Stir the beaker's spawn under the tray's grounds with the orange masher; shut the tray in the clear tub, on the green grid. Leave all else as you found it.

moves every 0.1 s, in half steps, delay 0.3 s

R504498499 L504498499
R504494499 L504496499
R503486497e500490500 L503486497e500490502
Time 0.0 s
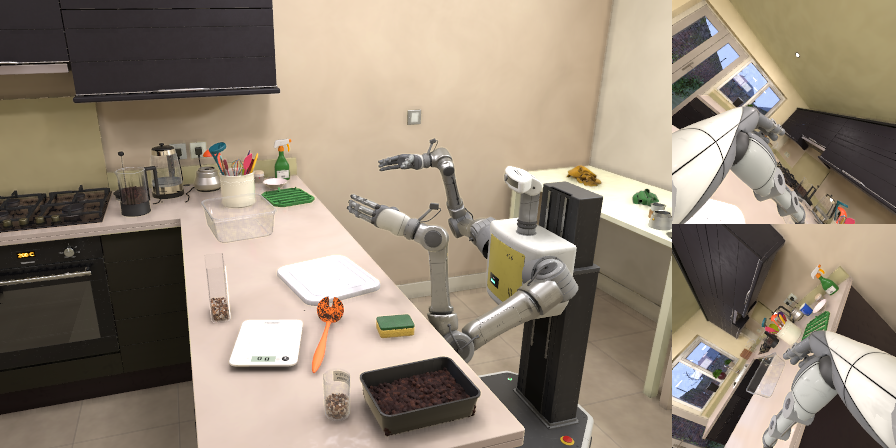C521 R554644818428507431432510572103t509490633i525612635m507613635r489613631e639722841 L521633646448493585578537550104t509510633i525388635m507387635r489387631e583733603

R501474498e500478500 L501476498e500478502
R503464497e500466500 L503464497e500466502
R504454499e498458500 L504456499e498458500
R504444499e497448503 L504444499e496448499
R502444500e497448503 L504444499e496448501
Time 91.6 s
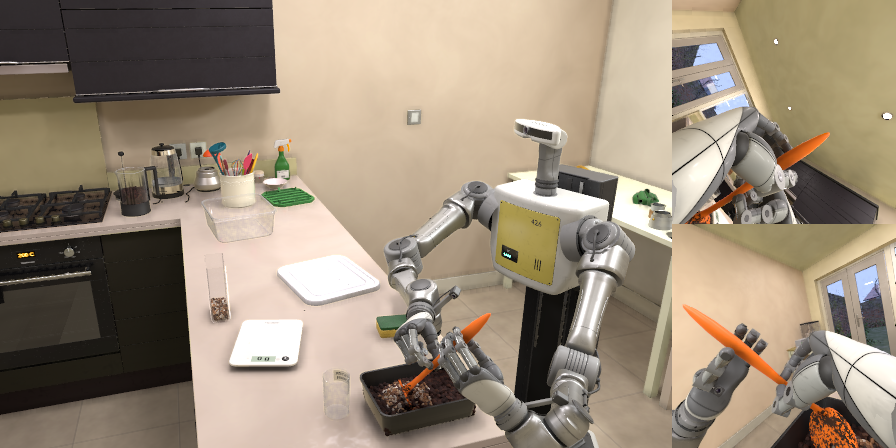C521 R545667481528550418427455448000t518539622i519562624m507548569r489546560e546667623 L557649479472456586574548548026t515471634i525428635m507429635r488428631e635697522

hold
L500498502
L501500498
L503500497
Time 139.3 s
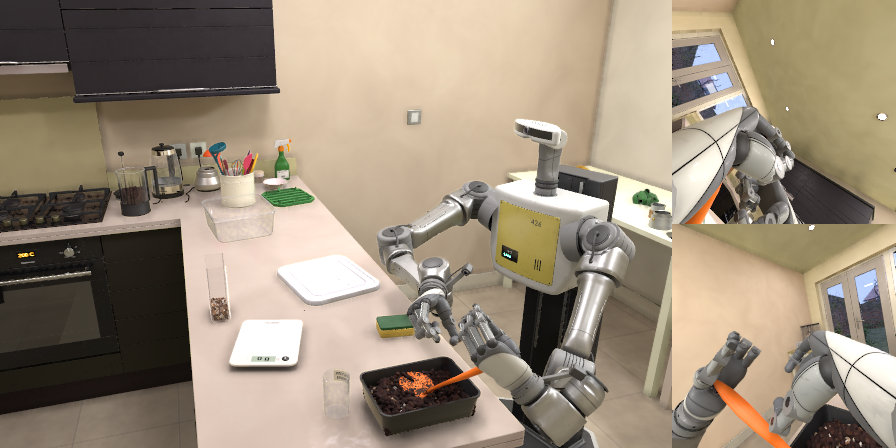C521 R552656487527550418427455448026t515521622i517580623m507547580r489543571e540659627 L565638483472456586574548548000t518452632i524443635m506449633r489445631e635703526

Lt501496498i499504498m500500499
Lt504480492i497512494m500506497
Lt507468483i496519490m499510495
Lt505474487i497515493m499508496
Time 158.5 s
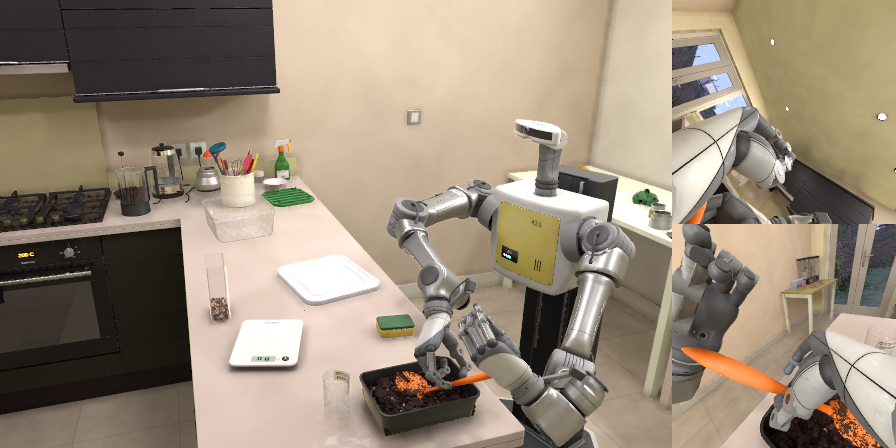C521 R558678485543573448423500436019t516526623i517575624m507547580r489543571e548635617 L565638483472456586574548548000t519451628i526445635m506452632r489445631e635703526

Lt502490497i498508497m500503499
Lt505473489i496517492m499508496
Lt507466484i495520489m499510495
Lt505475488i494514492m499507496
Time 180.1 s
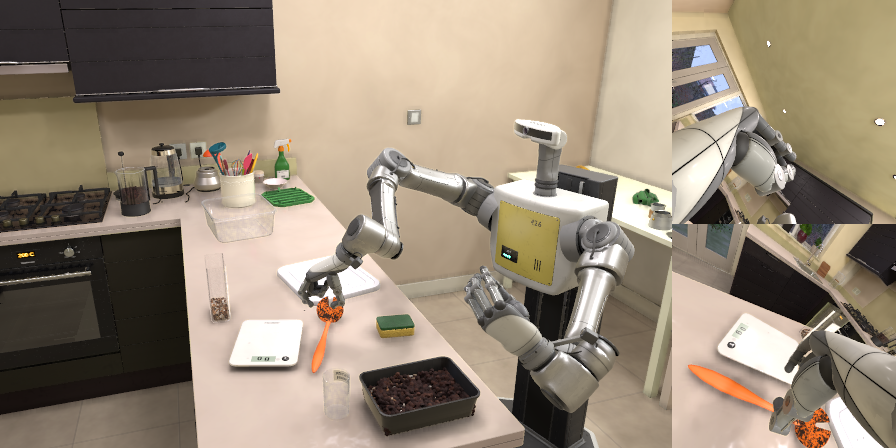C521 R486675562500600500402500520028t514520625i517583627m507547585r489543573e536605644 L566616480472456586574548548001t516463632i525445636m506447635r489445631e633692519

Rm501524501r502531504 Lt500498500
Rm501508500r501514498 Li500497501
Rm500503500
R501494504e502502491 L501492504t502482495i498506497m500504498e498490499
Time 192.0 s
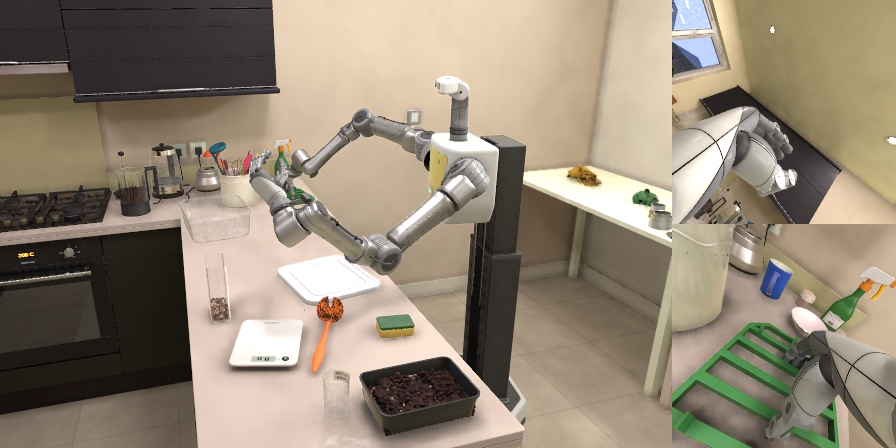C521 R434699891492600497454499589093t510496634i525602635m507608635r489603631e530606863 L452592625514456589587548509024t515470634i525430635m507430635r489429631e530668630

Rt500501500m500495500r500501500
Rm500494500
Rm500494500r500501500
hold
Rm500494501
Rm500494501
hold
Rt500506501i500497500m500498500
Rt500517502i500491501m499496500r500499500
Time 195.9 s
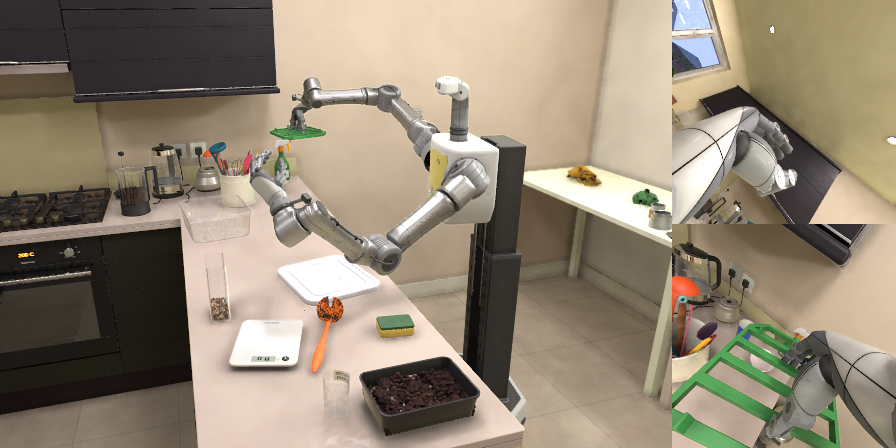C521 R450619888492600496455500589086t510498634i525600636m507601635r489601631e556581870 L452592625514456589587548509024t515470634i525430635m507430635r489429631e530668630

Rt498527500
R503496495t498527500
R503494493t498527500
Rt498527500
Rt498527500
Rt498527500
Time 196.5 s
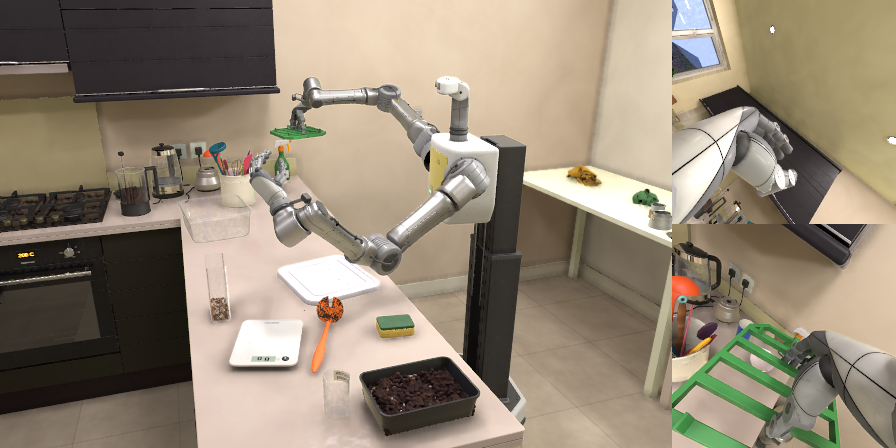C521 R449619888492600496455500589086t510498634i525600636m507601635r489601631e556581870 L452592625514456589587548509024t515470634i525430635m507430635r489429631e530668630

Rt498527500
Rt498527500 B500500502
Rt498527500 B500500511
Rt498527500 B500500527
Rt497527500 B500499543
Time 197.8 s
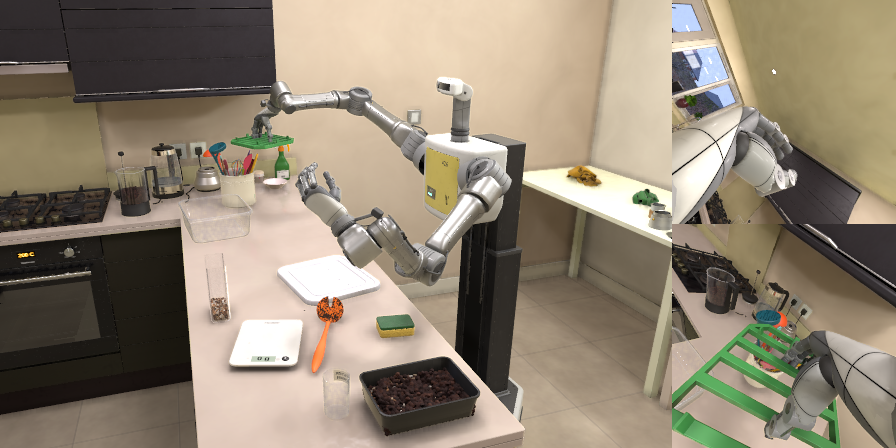C521 R412618833494600494431500572086t510498634i525600636m507601635r489601631e522580849 L490592582488456589581548534024t515470634i525430635m507430635r489429631e560668610

Rt497527500 B500500531
Rt497527500r500497500 B500500515
Rt497527500
Rt497527500
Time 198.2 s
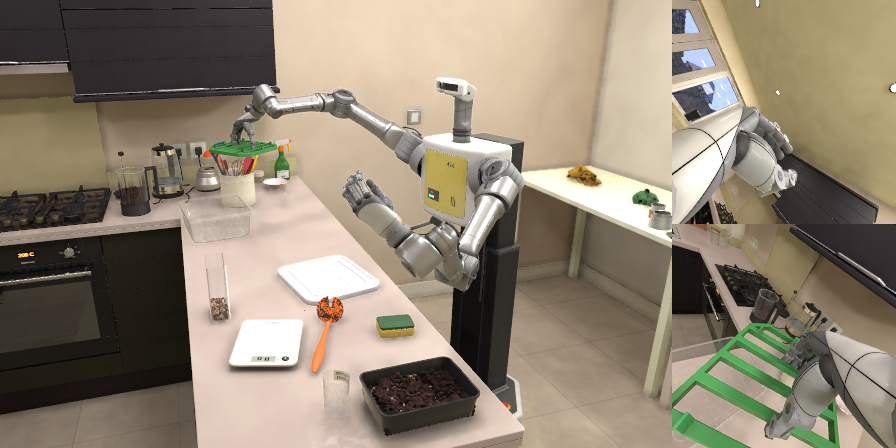C521 R399618799495600493420500561086t510498634i525600636m507601635r489601632e503580831 L515592564474457586575547546024t515470634i525430635m507430635r489429631e582668603

Rt497527500
Rt497527500
Rt496527500r500496500
Rt496527500
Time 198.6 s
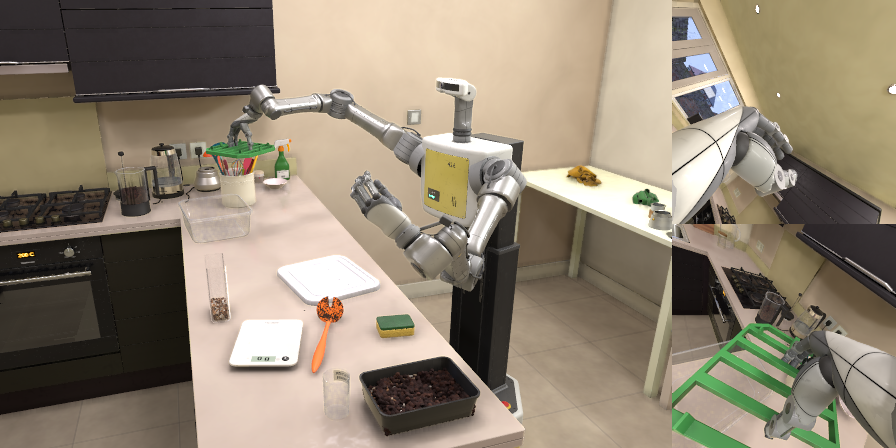C521 R398618796495600493419500559086t510498634i525600636m507601635r489602632e501581828 L518592563473457586574548547024t515470634i525430635m507430635r489429631e585668602

Rt496527500
Rt496527500
Rt496527500
Rt496527500i500487500
R501502498500502500500t496527500
R492514494500506500500t496527500
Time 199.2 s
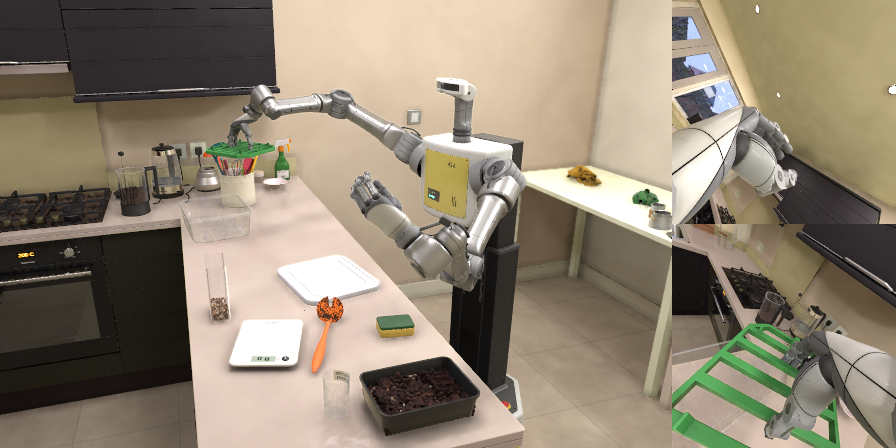C521 R398618796495600493420500559086t510498634i525600636m507601635r489601631e501581828 L518592563473456586574548547024t515470634i525430635m507430635r489429631e585668602

R480534486500512500500t496527500
R464560478500520500500t496527500
R452578472500528500500t496527500
R445588468500532502500t496527500
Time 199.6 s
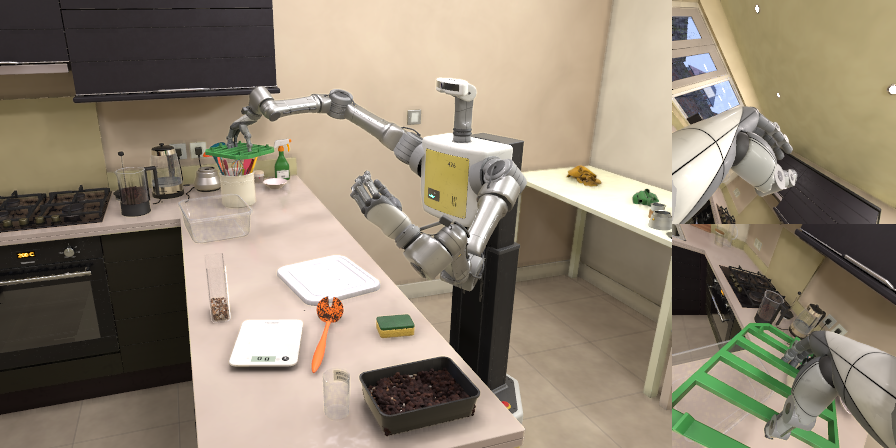C521 R396621796494600493421500561086t510498634i525600635m507601635r489601631e500581827 L518592563473456586574548547024t515470634i525430635m507430635r489429631e585668602

R445590466500532502500t496527500e434526403
R445592468500532502500t496527500e433538392
R445590468500532502500t496527500e436554384
R445590468502532501500t496527500
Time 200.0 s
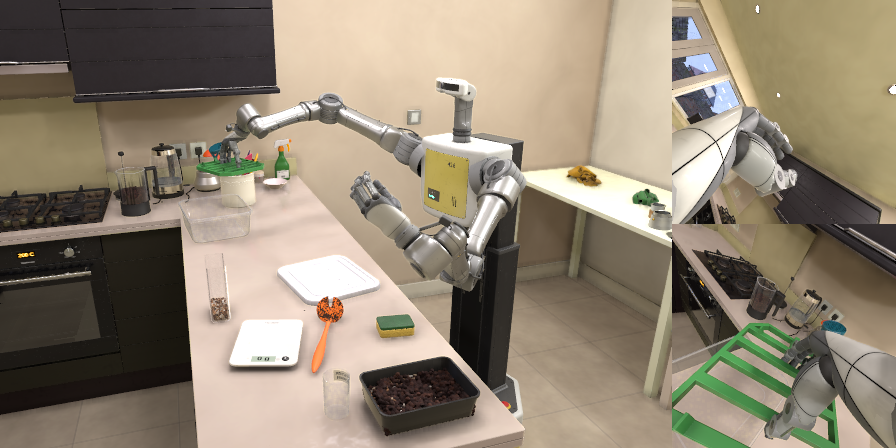C521 R386637790494600494434500576086t510498634i525600635m507601635r489601631e490583815 L518592563473456586574547547024t515470634i525430635m507430635r489429631e585668602

R452588470500528502500t496527500
R466586477500520502500t496527500
R483582490500512502500t496527500
R497578497t496527500
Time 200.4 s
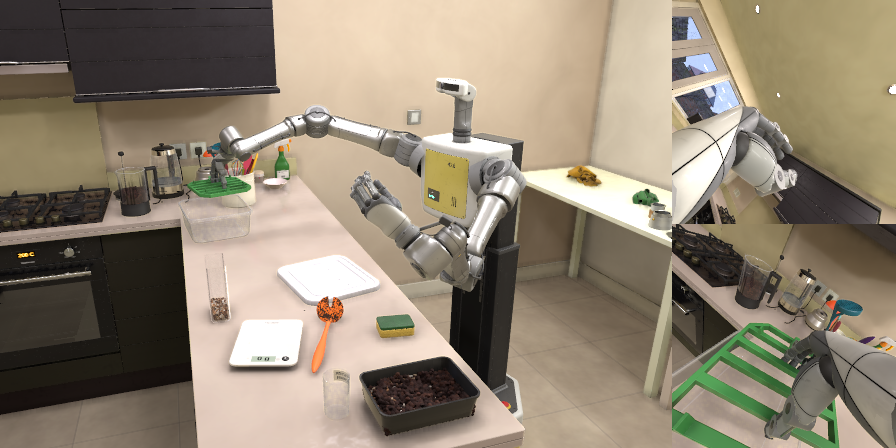C521 R374656783493600496453501588086t510498634i525600635m507601635r489601631e478593793 L518592563473456586574547547024t515470634i525430635m507430635r489429631e585668602

R504574501t496527500
R506574501t496527500i499487501e492550475
R504572501t496527500
R504568499t496527500
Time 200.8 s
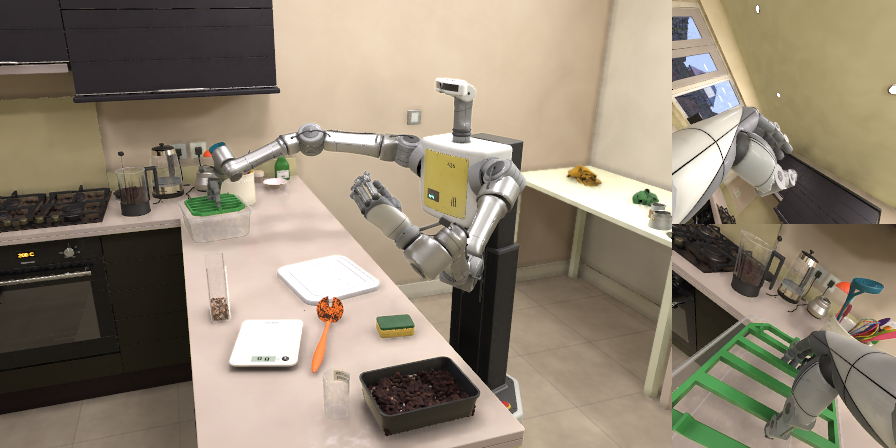C521 R370674781492600496460501591086t510498634i525600635m507601635r489601631e472608780 L518592563473456586574547547024t515470634i525430635m507430635r489429631e585668602

R504558501t496527500
R506544501t496527500
R506530501t496527500
R508518500t496527500
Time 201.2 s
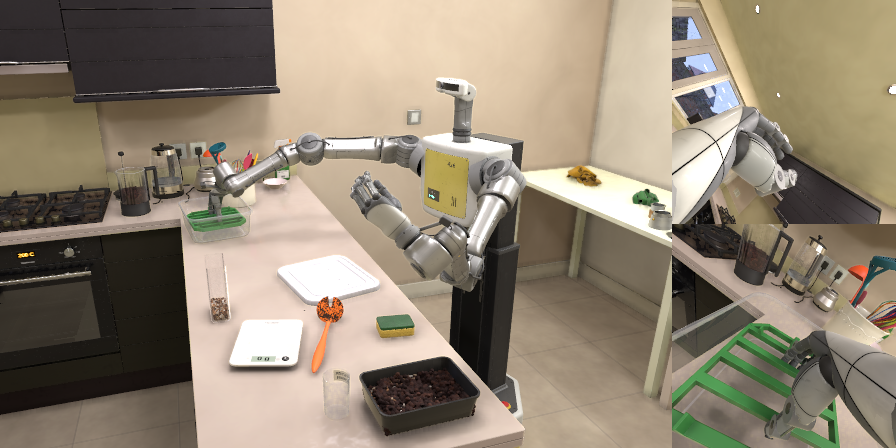C521 R369689781492600496459500591086t510498634i525600636m507601635r489601631e472617778 L518592563473456586574547547024t515470634i525430635m507430635r489429631e585668602

R508506498t496527500
R506500501t496527500
Rt496527500
Rt496527500
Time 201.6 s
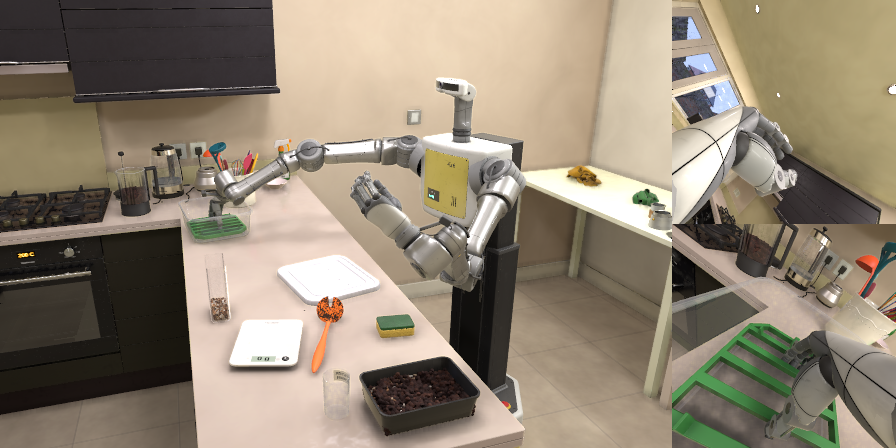C521 R369696781492600496459500591086t510498634i525600636m507601635r489601631e471623776 L518592563473456586574548547024t515470634i525430635m507430635r489429631e585668602

Rt496527500
Rt496527500
Rt496527500
R511494502t496527500
Rt496527500
Rt496527500
Rt496527500
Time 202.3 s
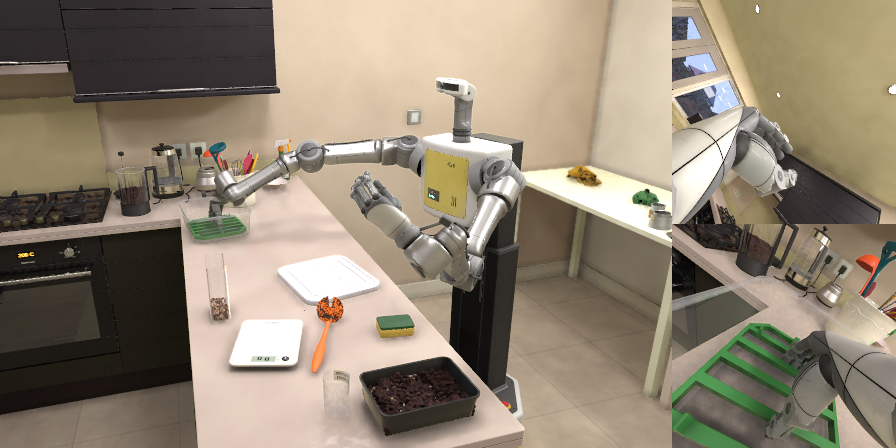C521 R369696781492600496459500591086t510498634i525600636m507601635r489601631e471624775 L518592563473456586574548547024t515470634i525430635m507430635r489429631e585668602

Rt496527500
Rt496527500
R510494498t496527500
R515494494t496527500
R526494490t496527500
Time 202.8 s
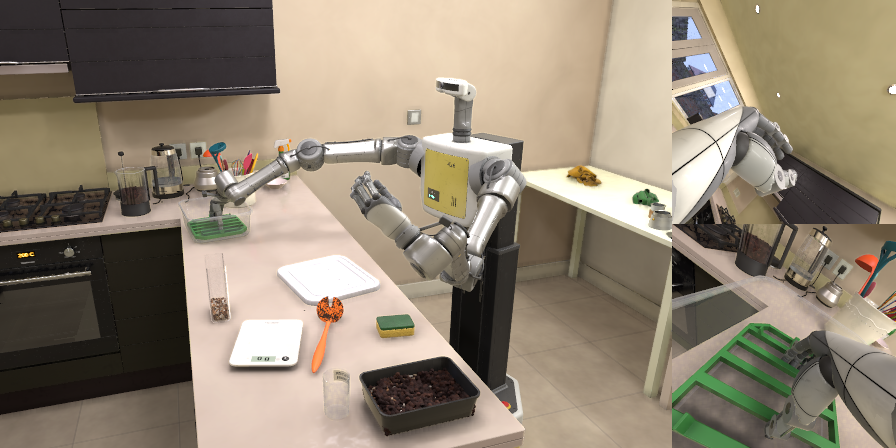C521 R370696781492600496459500591086t510498634i525600636m507601635r489601631e471623777 L518592563473456586574548547024t515470634i525430635m507430635r489429631e585668602

R539494485t496527500e501462522
R556496475500502500500t496527500
R568496467t496527500r500495501
R576496464t496527500
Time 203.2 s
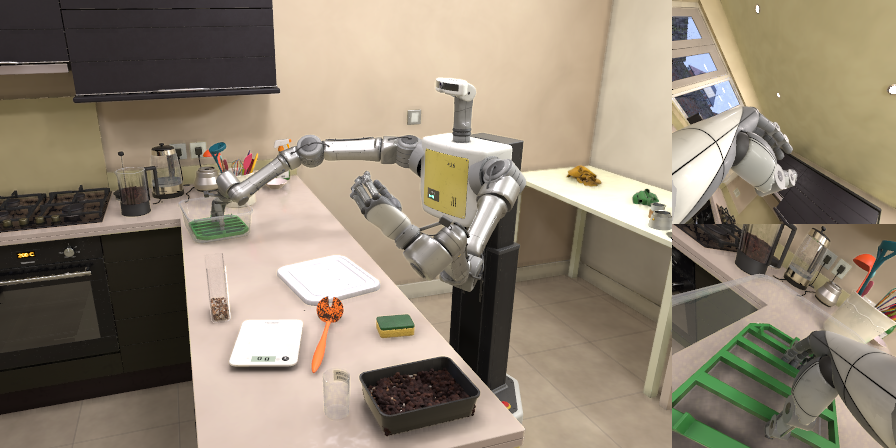C521 R372696780492600496459500591086t510498634i525600636m507601635r489602631e472619780 L518592563473456586574548547024t515470634i525430635m507430635r489429631e585668602

R578496463500502498500t496527500r500496501
R578496463500504498500t495527500
R575498462t495527500r500497500e506474509
R575498462500502498500t495527500e505476503
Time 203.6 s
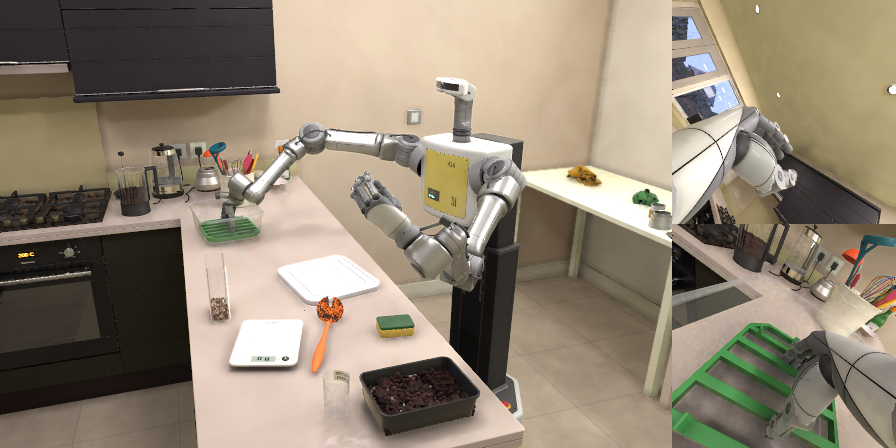C521 R386696773491600497460499592086t510498634i525600636m507601635r489601632e474608788 L518592563473456586574548547024t515470634i525430635m507430635r489429631e585668602

R577498459500502498500t495527500
R577496461500504498500t495527500
R576498464t495527500
R575498462500502498500t495527500
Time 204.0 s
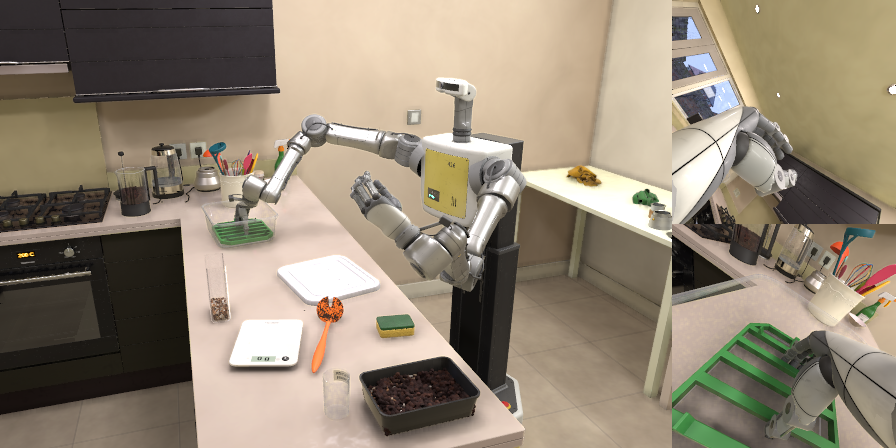C521 R401696765491600497462499593086t510498634i525600636m507601635r489602632e476602793 L518592563473456586574548547024t515470634i525430635m507430635r489429631e585668602

R575498462500502498500t495527500e499488488
R573496462500504498500t495527500
R568498465t495527500
R553498473t495527500
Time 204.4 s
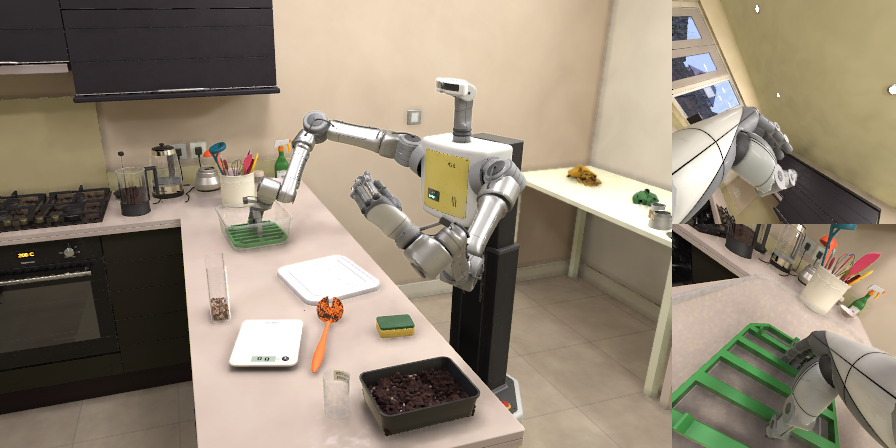C521 R416696758491600497464499593086t510498634i525600636m507601635r489602632e477599795 L518592563473456586574548547024t515470634i525430635m507430635r489429631e585668602

R537498481t495527500
R519498492t495527500
Rt495527500
Rt495527500
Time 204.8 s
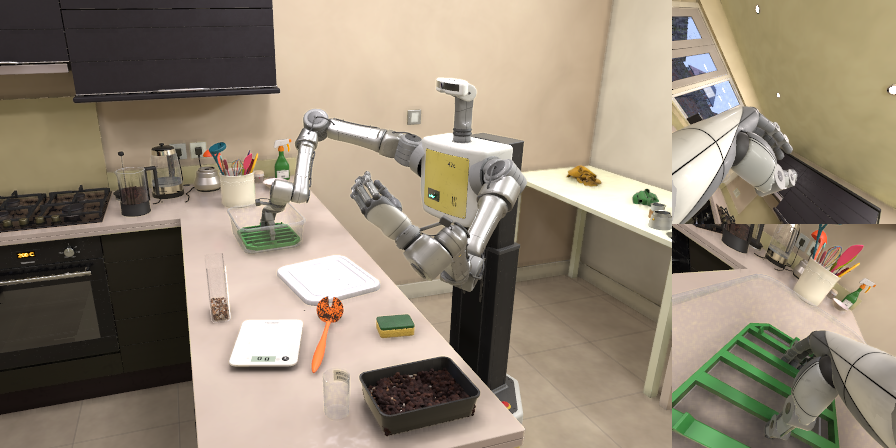C521 R428696751491600497465500594086t510498634i525600636m507601635r489602632e477597794 L518592562473456586574548547024t515470634i525430635m507430635r489429631e585668602

Rt495527500
Rt495527500
Rt495527500
R502498500t495527500
R500500500t495527500r500496500
R498500500t495527500
Rt495527500
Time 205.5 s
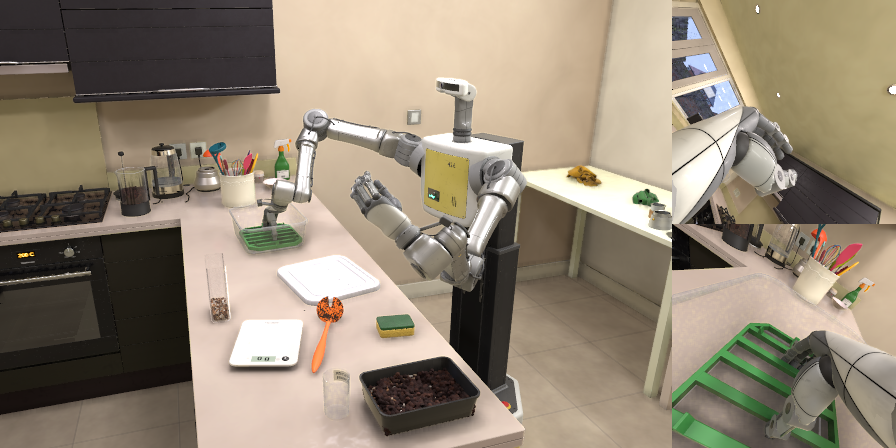C521 R429696750492600497465500594086t510498634i525600636m507601635r489602632e477596793 L518592563473456586574548547024t515470634i525430635m507430635r489429631e585668602

Rt495527500
Rt495527500m500491500
Rt495527500
R500498502t495527500
R499500504t495527500m500491499
R499502506t495527500
R499500506t495527500
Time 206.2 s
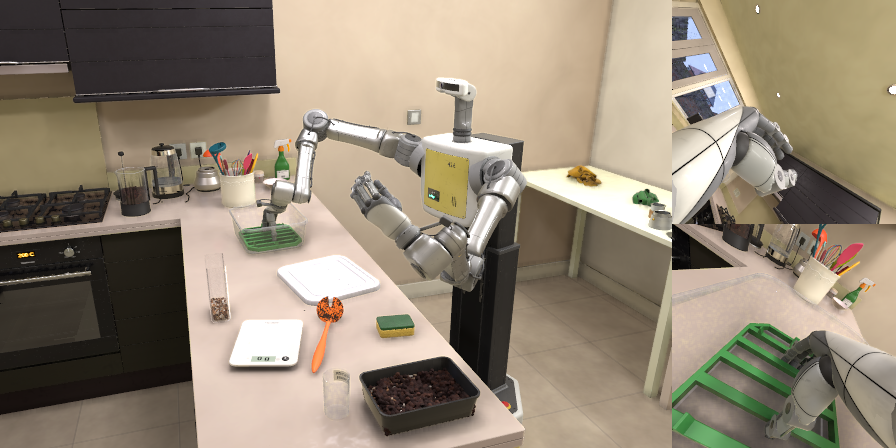C521 R429696750492600497465500594086t510498634i525600636m507601635r489602632e477597793 L518592563473456586574548547024t515470634i525430635m507430635r489429631e585668602

R501498504t495527500
Rt495527500
R502498501t495527500
Rt495527500
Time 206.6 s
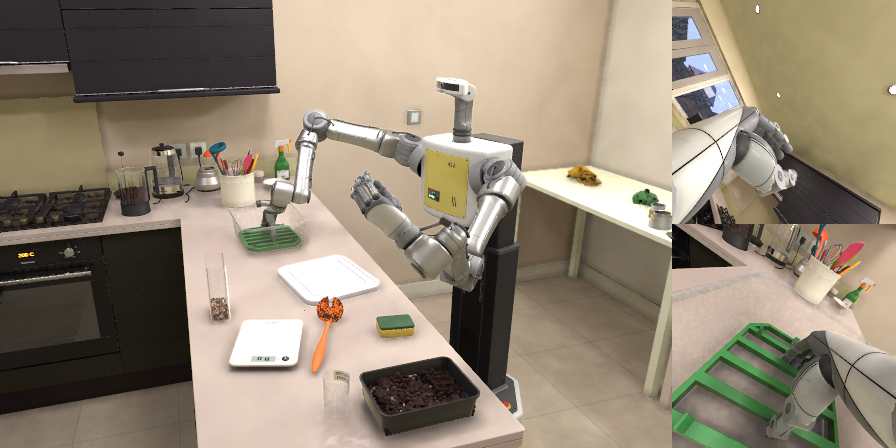C521 R428697751492600497465500594086t510498634i525600636m507601635r489602632e477597793 L518592563473456586574548547024t515470634i525430635m507430635r489429631e585668602

Rt496520501i499490501m500493500
Rt498507501i500497500m500498500r500499500
Rt500499500i500501500m500501500r500501500
hold
Ri500501500m500501500r500501500
Rt500500501i500501500m500501500r500501500
Rt500498500i500503500m500503500r500503500
Rt499494499i500508500m500508500r500508500
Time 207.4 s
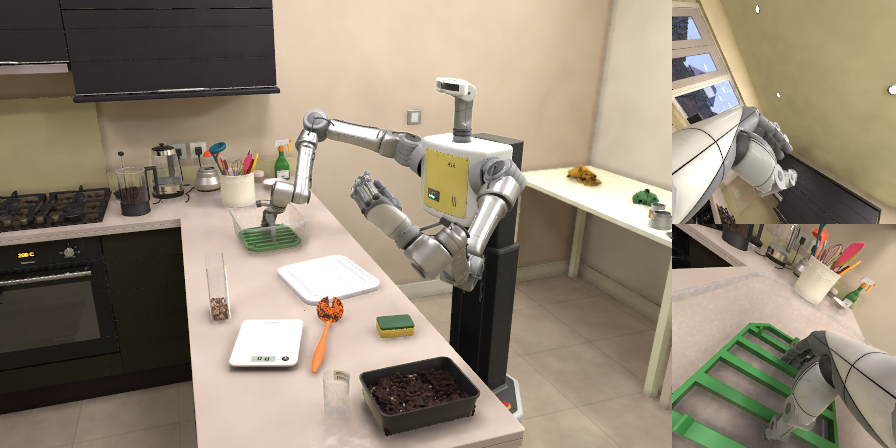C521 R428697751492600497465500594090t510496634i525602636m507602635r489603632e477597794 L518592563473456586574548547024t515470634i525430635m507430635r489429631e585668602

Rt499495499m499507500
Rt500498500
hold
hold
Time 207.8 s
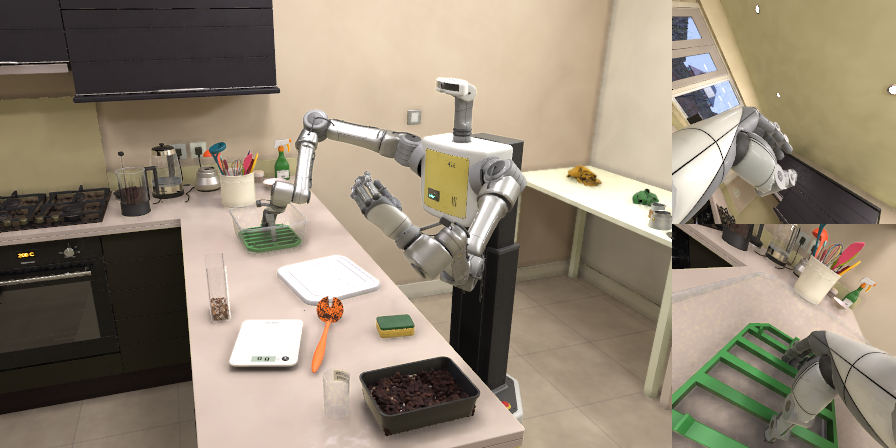C521 R428697751492600497465500594097t509493634i525607636m507606635r489607632e477597794 L518592563473456586574548547024t515470634i525430635m507430635r489429631e585668602

Rt500501500i499500500
R502494501
R502486501
R502470500
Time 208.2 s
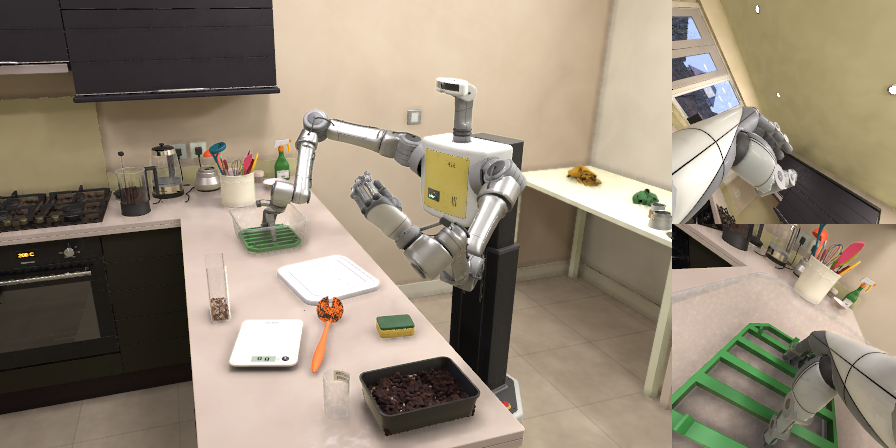C521 R428697751492600497465500594103t509491633i525611635m507610635r489611632e477597794 L518592563473456586574548547024t515470634i525430635m507430635r489429631e585668602

R502454500e507476503
R502430501e512464507
R502410501500498500500e517456512
R502396501
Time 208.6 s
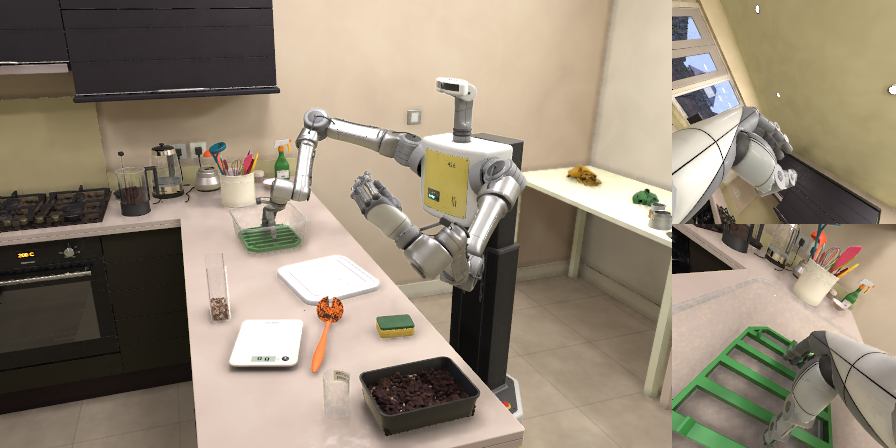C521 R428693751492600497465500594102t509492633i525611635m507610635r489611632e477596794 L518592563473456586574548547024t515470634i525430635m507430635r489429631e585668602

R502396501
R502418501
R502446500
R502474501
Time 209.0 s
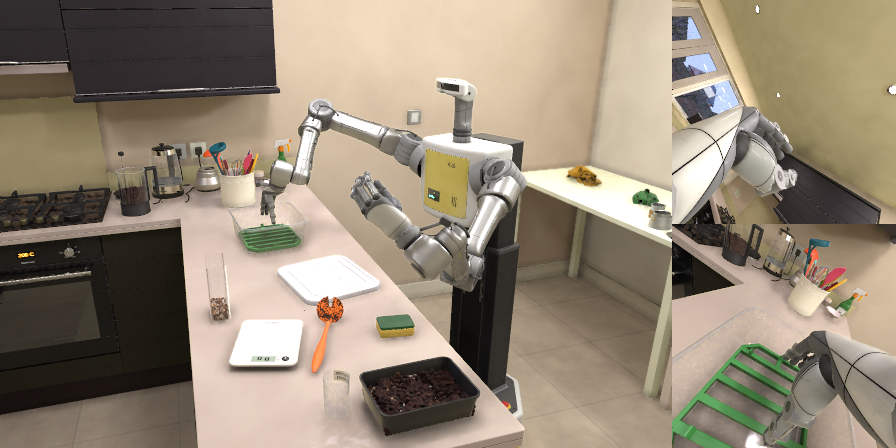C521 R428675751491600496464500593102t509492633i525611635m507610635r489611632e481587798 L518592563473456586574548547024t515470634i525430635m507430635r489429631e585668602

hold
hold
hold
R499496488500496500500t501505500i500498500m500496500r500497500 L498498499499498496500
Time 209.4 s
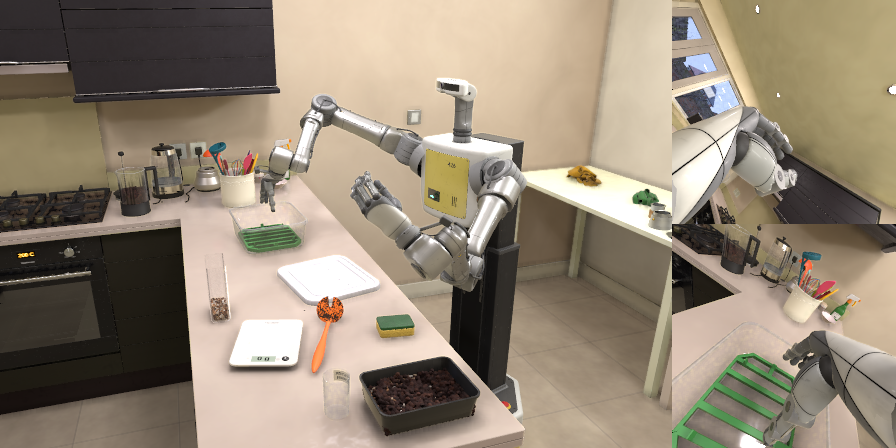C521 R428666751492600497464500593102t509492633i525611635m507611635r489611632e484583801 L518592562473456586574548547024t515470634i525430635m507430635r489429631e585668602

R496492472500490500500t501508500i500494500m500492500r500494500 L489500496496494493500
R490486449498478500500t502510500i500492500m500490500r500491500 L477504489493490487500
R485480428498470500500t502510500i500491499m500490500r500490500e489492455 L465506484492486481500
R482476414496464501500t502510500i500490499m500490500r500489500e488492447 L459504483489482478500
R480474408496462501500t502510500i500490500m500489500r500489500e488494447 L455506484488482476500
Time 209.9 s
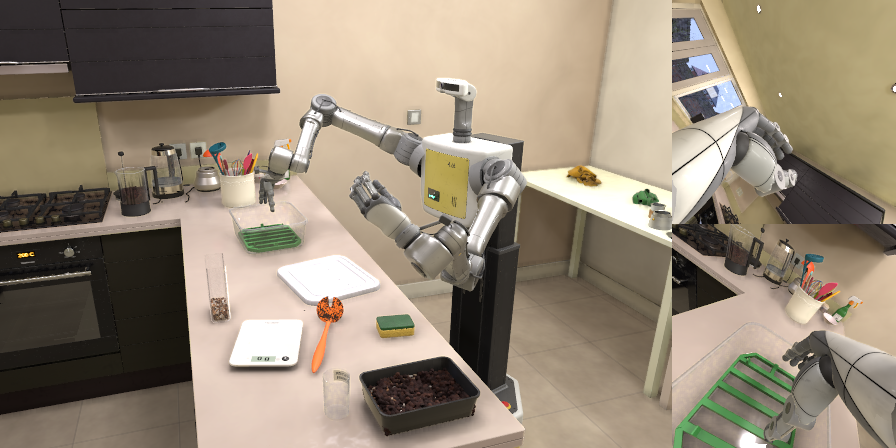C521 R427665749492600497462500592093t510497634i524607636m506606635r489608632e483583799 L517592562471458586574546548024t515470634i525430635m507430635r489429631e585667601

R483476410496460501500t502511500i500490500m500489500r500490500e488498449 L455508484488480476500
R483476411497462503500t502511500i500490500m500489500r500490500 L456508486488480476500
R485478411497462503500t502510500i500490500m500489500r500490500 L458508487488480474500
R486478413496460501500t501509500i501490500m500489500r500489500 L459510491488482474500
